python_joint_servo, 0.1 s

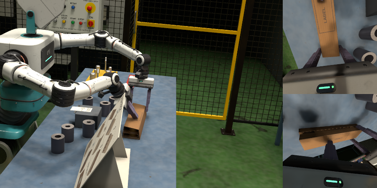R joints 82 32 -88 97 -114 55 -100, 579 -22 74, 45 40 -80, 4 89 46, 0. L joints 96 23 -107 63 107 -76 124, 585 154 45, -1 -11 -99, -100 5 0, 76. Torso joints 366. Base. Camera 672 -1756 825, -4 94 -34, 99 7 8
right.servo_j([1.428, 0.555, -1.538, 1.694, -1.990, 0.968, -1.753])
right.gripper.move(0.000)
left.servo_j([1.667, 0.409, -1.865, 1.094, 1.865, -1.327, 2.157])
left.gripper.move(0.076)
torso.move(0.366)
base.move(0.000, 0.000, 0.000)

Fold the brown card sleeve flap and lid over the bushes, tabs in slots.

right.servo_j([1.423, 0.551, -1.541, 1.688, -1.990, 0.964, -1.757])
left.servo_j([1.663, 0.412, -1.860, 1.097, 1.870, -1.321, 2.155])
left.gripper.move(0.066)
